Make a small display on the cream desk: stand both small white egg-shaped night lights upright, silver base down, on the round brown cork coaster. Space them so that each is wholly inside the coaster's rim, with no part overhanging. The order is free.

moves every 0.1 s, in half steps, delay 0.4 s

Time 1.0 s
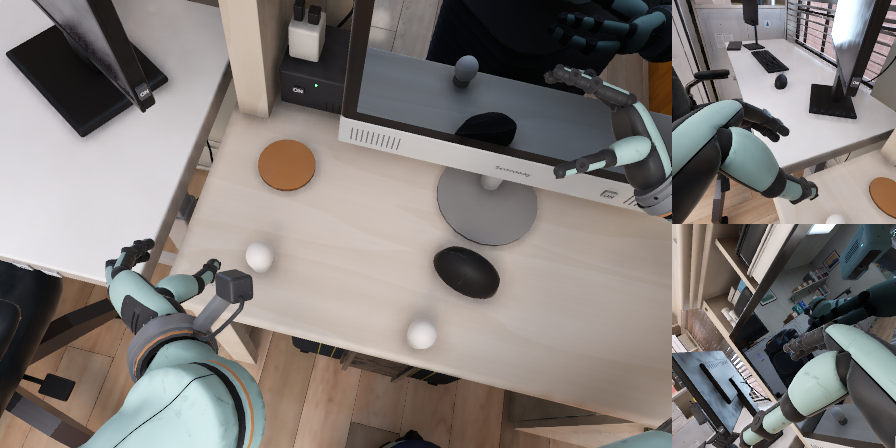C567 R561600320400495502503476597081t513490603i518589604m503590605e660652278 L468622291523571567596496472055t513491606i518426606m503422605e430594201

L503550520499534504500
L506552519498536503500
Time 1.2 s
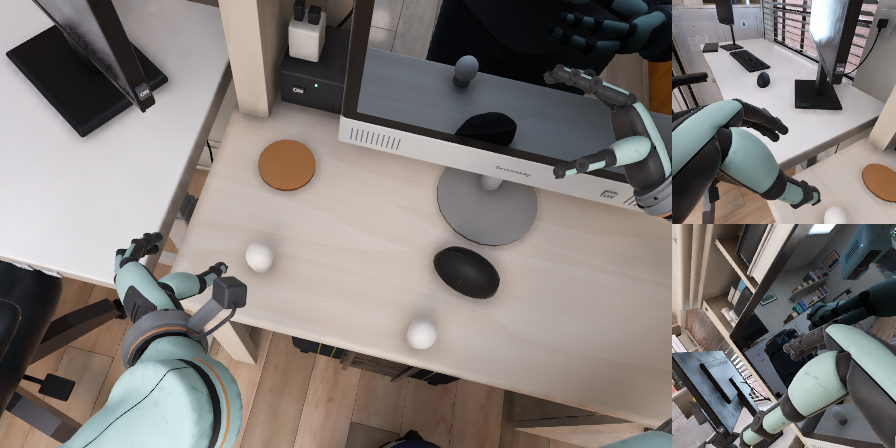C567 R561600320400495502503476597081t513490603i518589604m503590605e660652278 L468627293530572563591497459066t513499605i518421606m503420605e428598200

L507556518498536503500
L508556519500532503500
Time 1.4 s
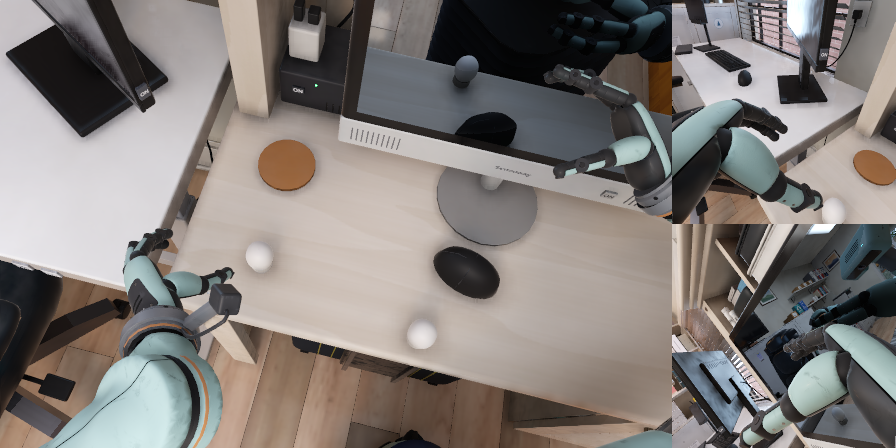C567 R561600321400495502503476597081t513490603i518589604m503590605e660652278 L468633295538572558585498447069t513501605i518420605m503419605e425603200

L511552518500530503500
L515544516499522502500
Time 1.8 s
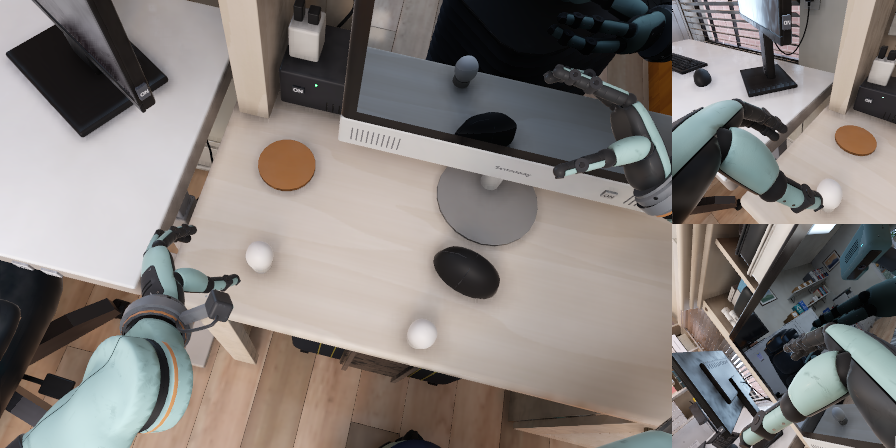C567 R561600321400495502503476597081t513490603i518589604m503590605e660652278 L470646300549575545569499427069t513502605i518420605m503419605e423611200

L506508502
L502500497500500500500
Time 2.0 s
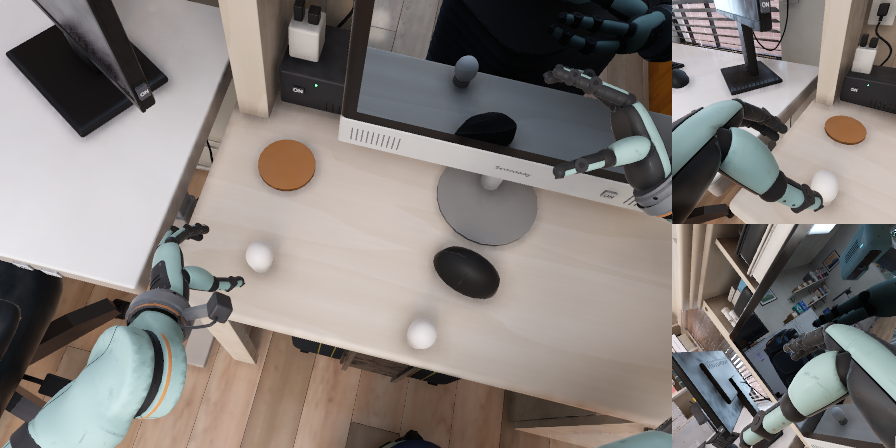C567 R561600321400495502503476597081t513490603i518589604m503590605e660652278 L471651302553575540561500420069t513502605i518420605m503419605e423615202

hold
L500496497
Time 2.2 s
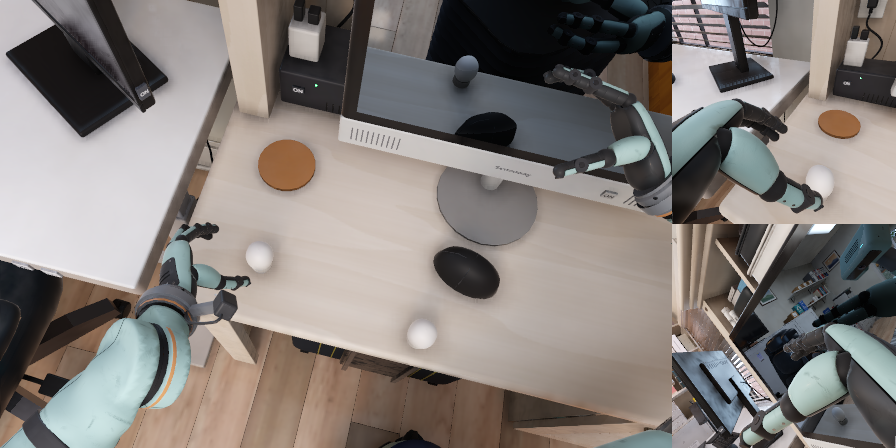C567 R561600321400495502503476597081t513490603i518589604m503590605e660652278 L473655303554575538558499418069t513502605i518420605m503419605e423617204

L502512504t500496500i500504500m500505500
L507536510
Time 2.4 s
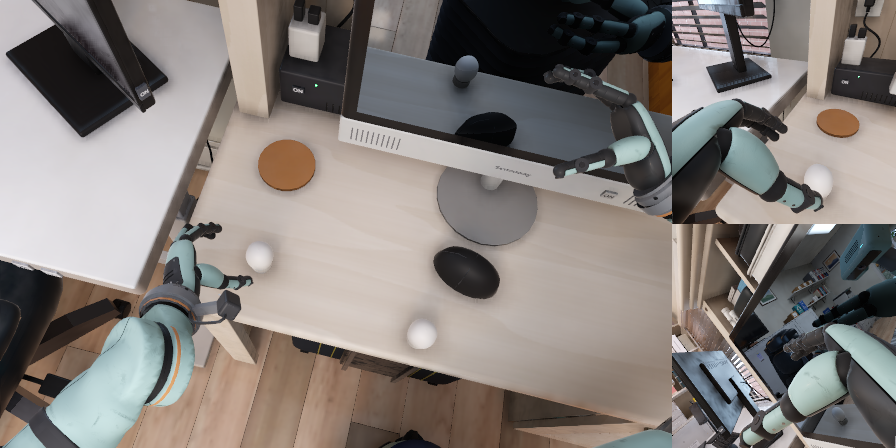C567 R561600321400495502503476597081t513490603i518589604m503590605e660652278 L474656304554575538557500418069t513502605i518420605m503419605e423618205

L512554514t500496500i500504500m500505500
L517560518t500496500i500504500m500505500e509536534
L518556519i500504500
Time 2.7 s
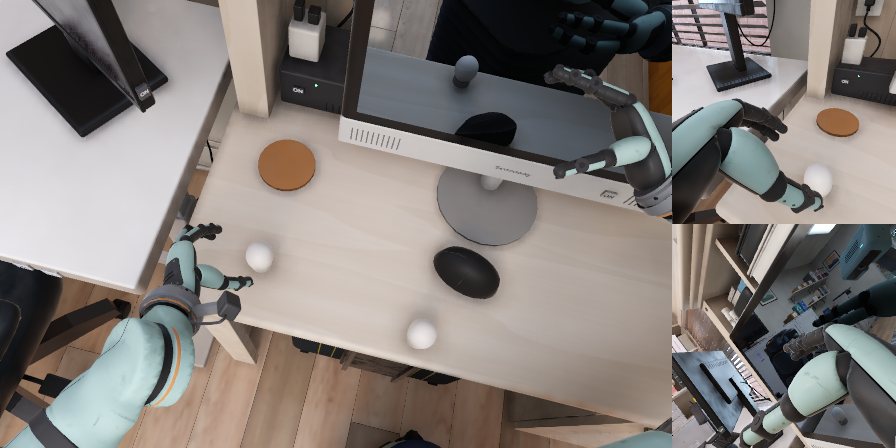C567 R561600320400495502503476597081t513490603i518589604m503590605e660652278 L474656303554575538557500418069t513502605i518420605m503419605e423618205

L521546516i500501500m500501500
L519534512t500494500i500504500m500502500
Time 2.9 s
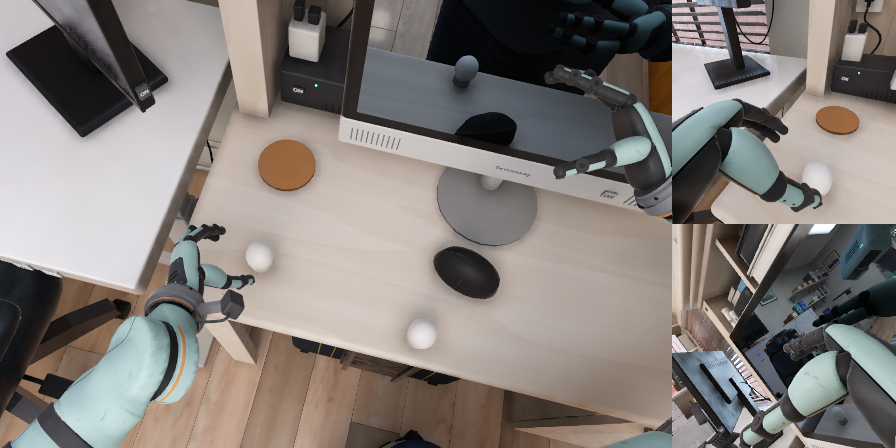C567 R561600320400495502503476597081t513490603i518589604m503590605e660652278 L474660305554575537557500418063t513499605i518423605m503423605e423620207

L516524509t499500500i500501500m500501500
L511512506t500496500i500504500m500502500
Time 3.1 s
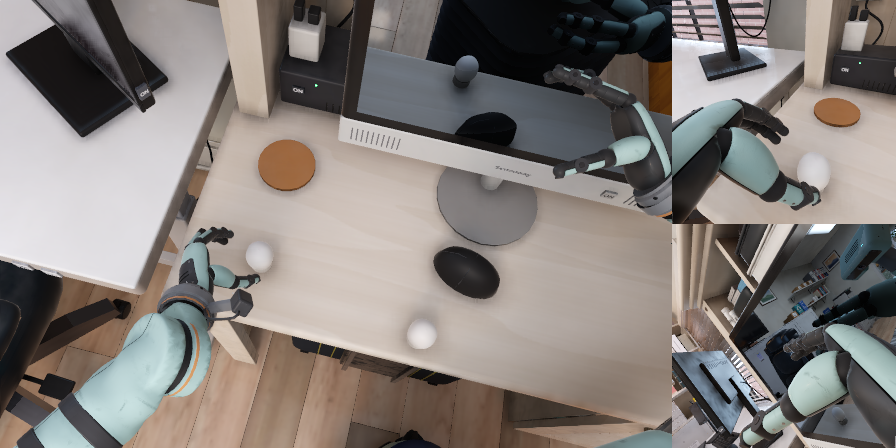C567 R561600321400495502503476597081t513490603i518589604m503590605e660652278 L476667307554575537557499418059t513497605i518425605m503425605e424624210

Lt500501500i500499500m500499500
Lm500499500
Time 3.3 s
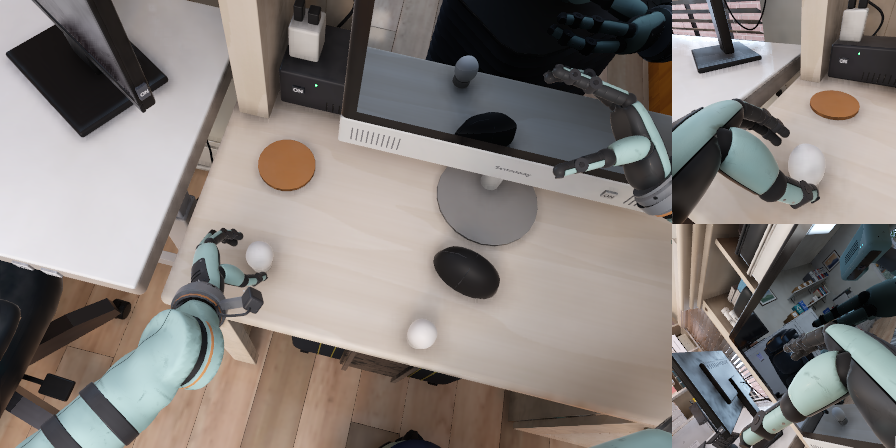C567 R561600321400495502503476597081t513490603i518589604m503590605e660652278 L478672309554575537557499418056t513495605i518427605m503427605e425628214

Lm500499500
hold
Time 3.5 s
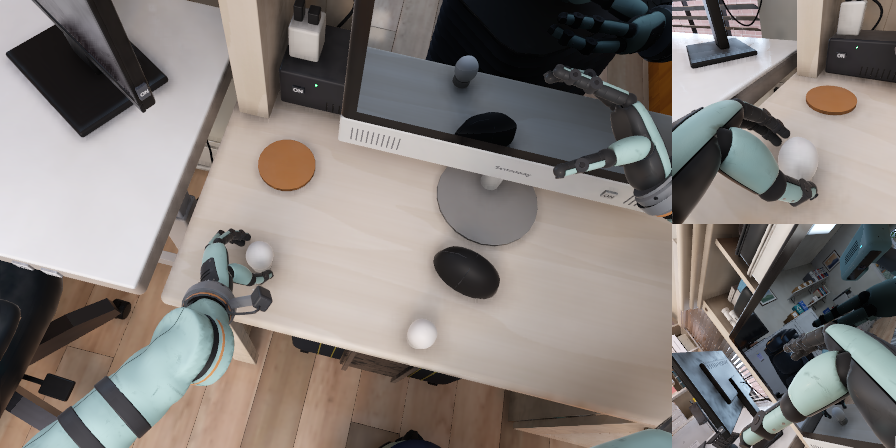C567 R561600321400495502503476597081t513490603i518589604m503590605e660652278 L480676311554575537557500418052t513493605i518428605m504428605e426630216

hold
hold
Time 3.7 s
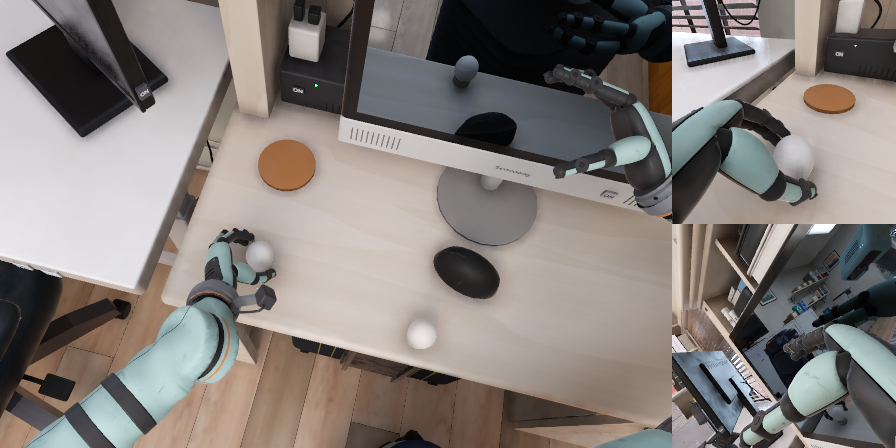C567 R561600321400495502503476597081t513490603i518589604m503590605e660652278 L481676311554575537557500418052t513493605i518428605m504427605e426631217

L498494496
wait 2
Lm500501500
L500496497500498500500t500495500i500506500m500506500
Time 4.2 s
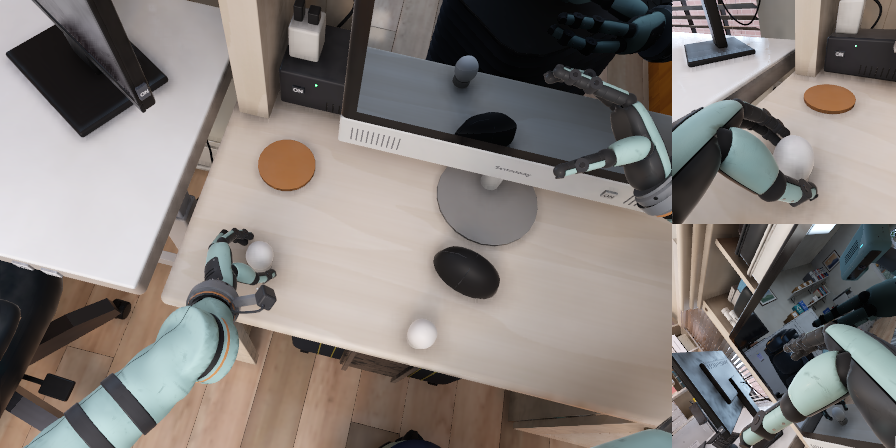C567 R561600321400495502503476597081t513490603i518589604m503590605e660652278 L481676311554575538557500418053t513493605i518428605m504427605e426631216

L500496497500496500500t500489500i500511500m500512500
Li500511500m500512500
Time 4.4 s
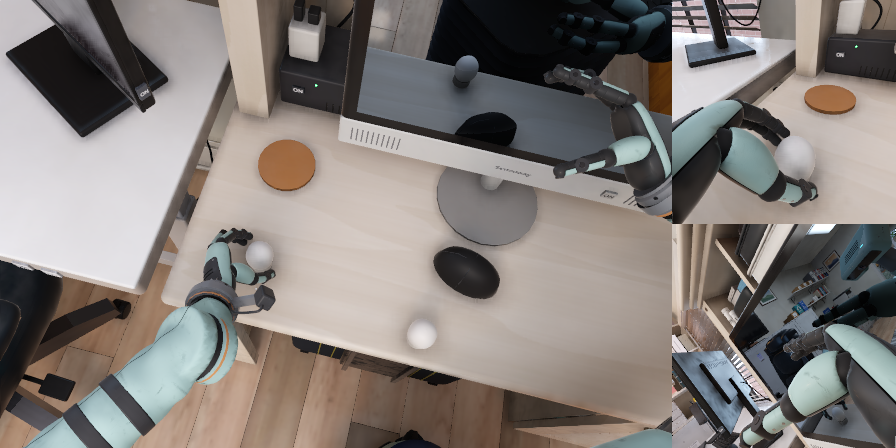C567 R561600321400495502503476597081t513490603i518589604m503590605e660652278 L480676311554575538557500418053t513494605i518428605m504427605e426631216

Lt500491500i500505500m500505500
Lt500500499
Lt500496499i500504499m500500499
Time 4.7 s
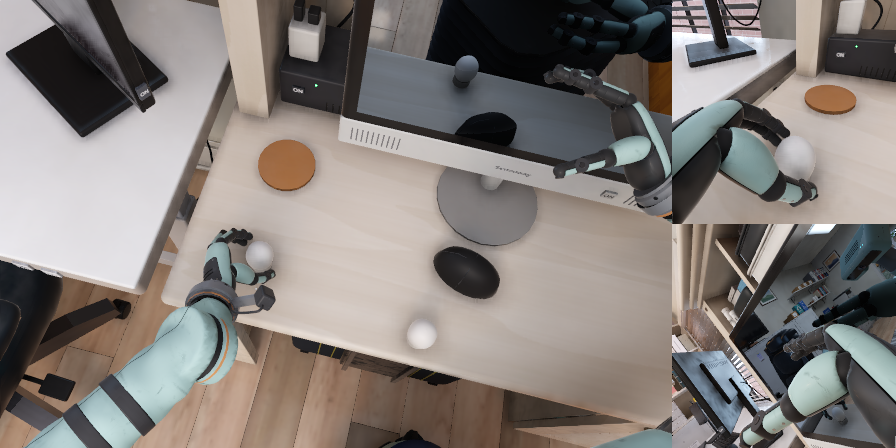C567 R561600321400495502503476597081t513490603i518589604m503590605e660652278 L480676311554575538558500418051t513493605i518429606m504429605e426631216

Lt501491498i500507499m500503499
L500494497t501488498i500508498m500504499
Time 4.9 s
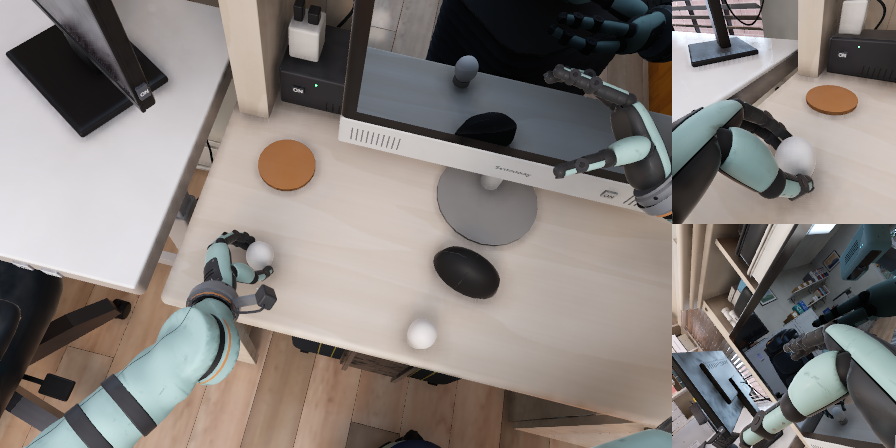C567 R561600321400495502503476597081t513490603i518589604m503590605e660652278 L480676311553575538559500419037t513486605i518436606m504437605e426631216

L498480499
L495462504502498501500t501488498i499510498m500505499
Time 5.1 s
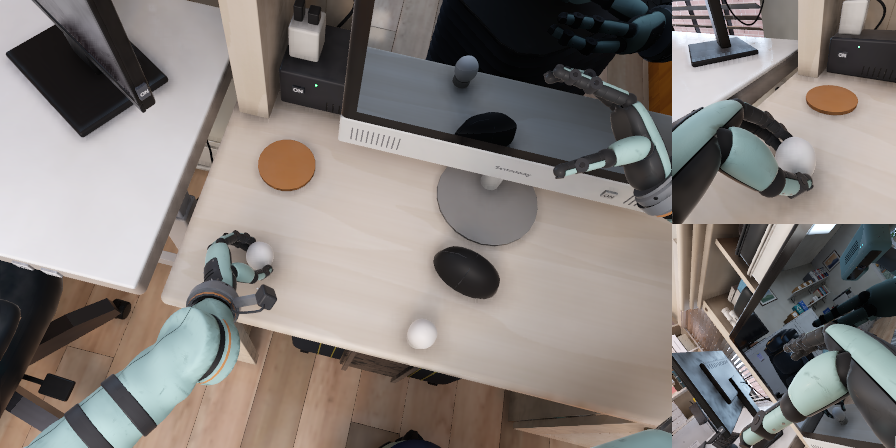C567 R561600321400495502503476597081t513490603i518589604m503590605e660652278 L480676311553575538559500419036t513486605i518436606m503437606e426631216

L485446514502496501500
L476440529500494500500m500504499
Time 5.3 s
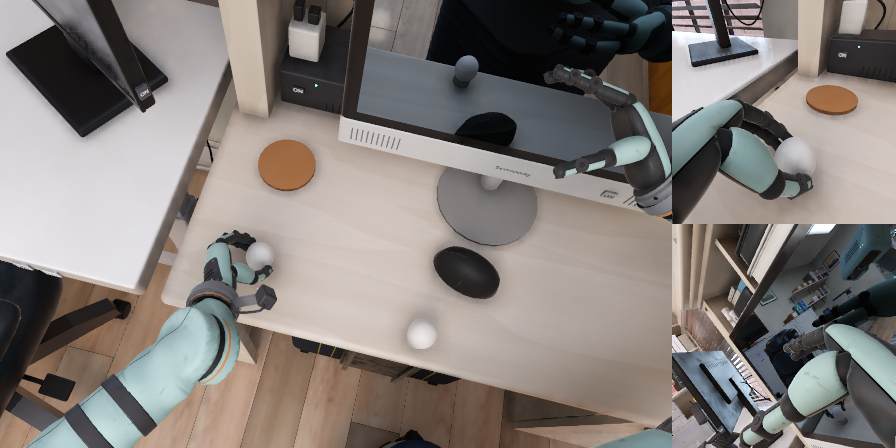C567 R561600321400495502503476597081t513490603i518589604m503590605e660652278 L480676311553575538559500419035t513485604i518437605m504438605e426631216

L472446554500492500500
L475458576500490500500
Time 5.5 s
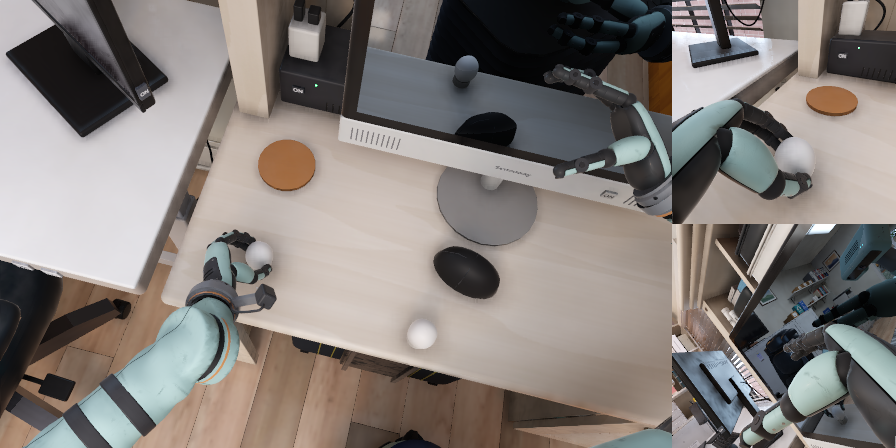C567 R561600321400495502503476597081t513490603i518589604m503590605e660652278 L480674311553575538559500419034t513485604i518438605m503439605e426630216

L495476584500490500500
L518490579502490501500
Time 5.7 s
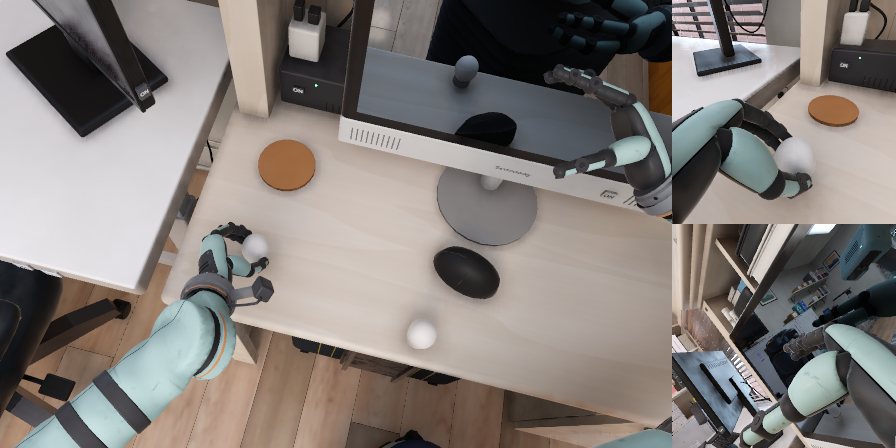C567 R561600320400495502503476597081t513490603i518589604m503590605e660652278 L479669313552575540560500420034t513485604i518438605m503439605e426627216

L534502565503490500500
L538508549503492500500
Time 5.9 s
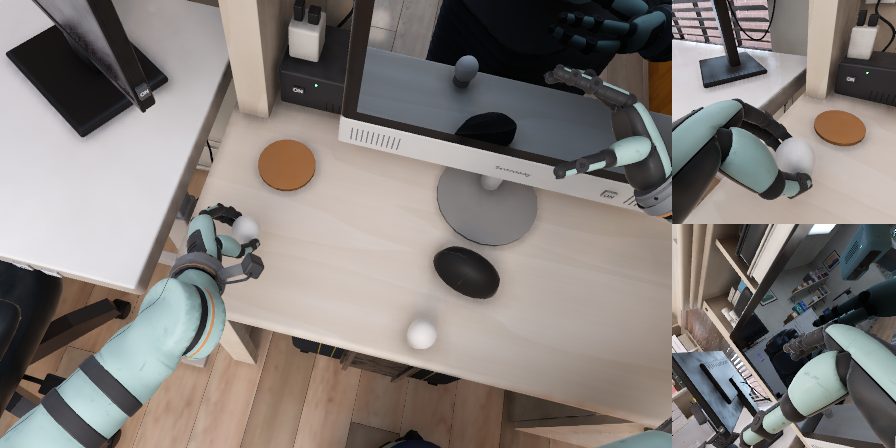C567 R561600320400495502503476597081t513490603i518589604m503590605e660652278 L476663318551576541562500422034t513485604i517438605m503439605e428623219

L534512535
L525512526502498501500
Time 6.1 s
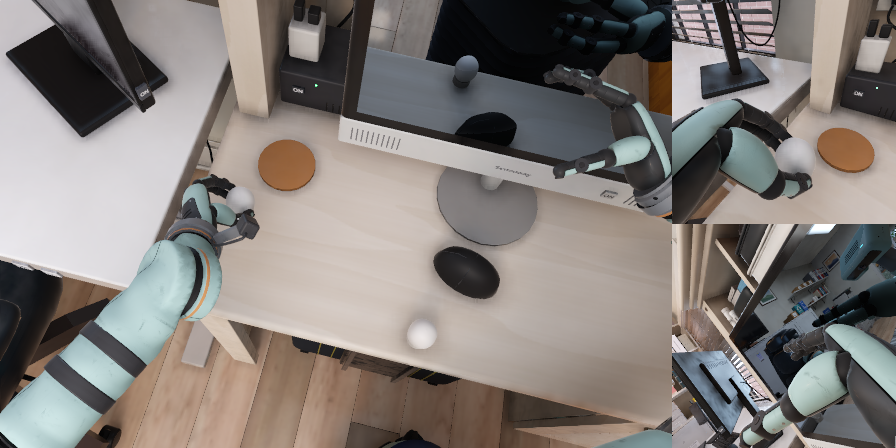C567 R561600321400495502503476597081t513490603i518589604m503590605e660652278 L475661328550576542565499424034t513485604i517438605m503439605e432623226

L515508514502498501500
hold
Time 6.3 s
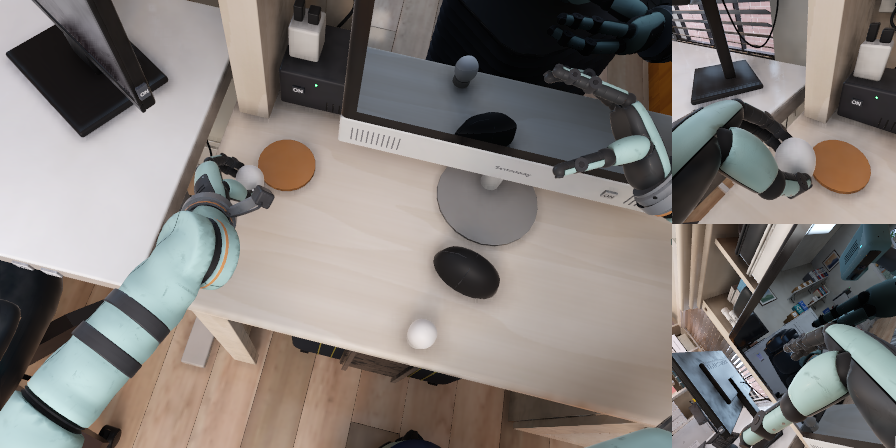C567 R561601321400495502503476597081t513490603i518589604m503590605e660652278 L478661336549575544567499426034t513485604i517438605m503439605e438624233

hold
hold
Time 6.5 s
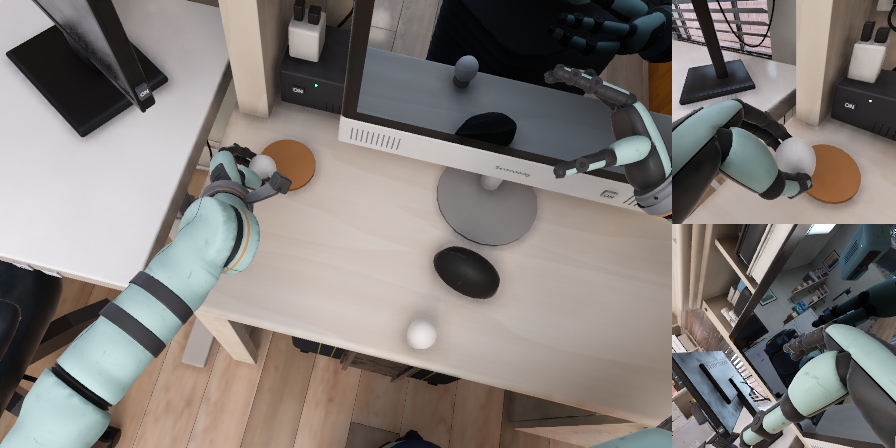C567 R561600321400495502503476597081t513490603i518589604m503590605e660652278 L482662340548575545568500427034t513485604i517438605m503439605e442625237

hold
L515504514
